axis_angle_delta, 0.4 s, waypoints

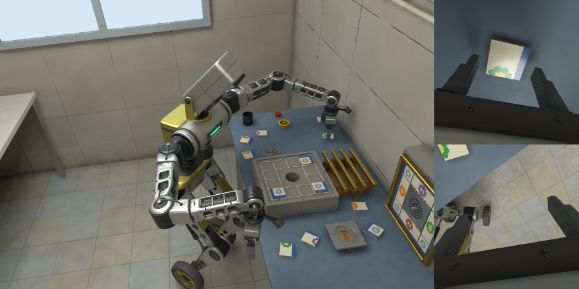R 467 -327 156, 0 0 -100, 33 -94 0, 110. L 441 548 33, 0 0 -100, 33 -94 0, 74. Base. Camera 828 -993 1161, -46 64 -61, 84 53 -8

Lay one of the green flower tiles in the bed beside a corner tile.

right position: 0.0 0.0 0.0
left position: 0.2 0.0 -1.4
base: 0.0 0.0 0.0
